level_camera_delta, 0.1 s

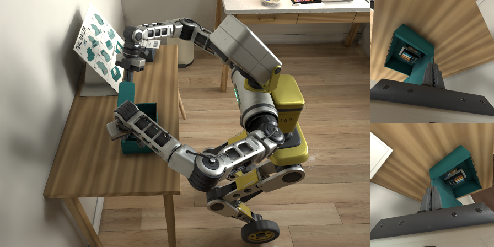R -244 834 996, -18 90 -39, 92 1 -40, 2. L -222 833 711, -23 91 36, -86 -2 -51, 2. Base. Camera 985, 0 73 68, 100 0 0

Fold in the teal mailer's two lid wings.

R492500495500518500498 L491500504500482500498 B500500500
